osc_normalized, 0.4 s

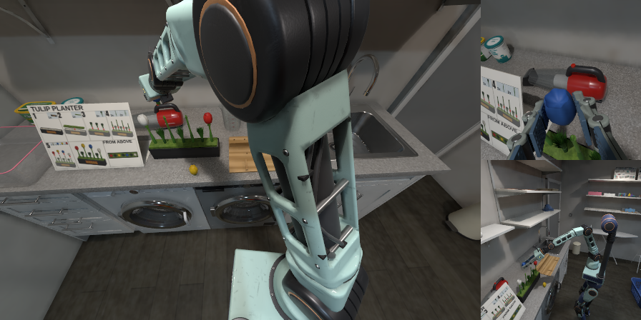R 553 512 332, 59 58 -56, 70 -72 0, 35. Base. Camera -3 142 652, 64 6 -77, 9 -100 0

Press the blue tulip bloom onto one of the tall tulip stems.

[-0.002, 0.005, -0.091, 0.000, 0.000, 0.000, 0.61, 0.000, 0.000, 0.000]
